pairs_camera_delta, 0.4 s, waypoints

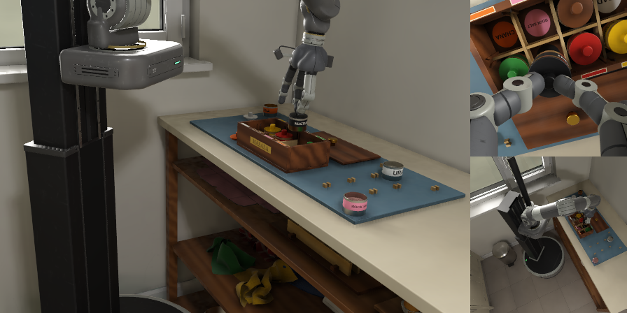R 181 -139 1483, -16 94 31, -14 -33 93, 9, tips 0 -17 175, 30 94 176, 0 15 177, -30 94 177. Base. Camera 516, 4 -94 -33

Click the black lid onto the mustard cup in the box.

position x=-1 y=+42 z=+14 rotation rx=-0.1 ry=+0.1 rz=+0.0 grip=-9 thumb thumb_x=+0 thumb_y=+15 thumb_z=-6 index index_x=+0 index_y=+0 index_z=+0 middle middle_x=+0 middle_y=-24 middle_z=-11 ring ring_x=+0 ring_y=+0 ring_z=+0 | base forward=+0 left=+0 turn_left=+0.0
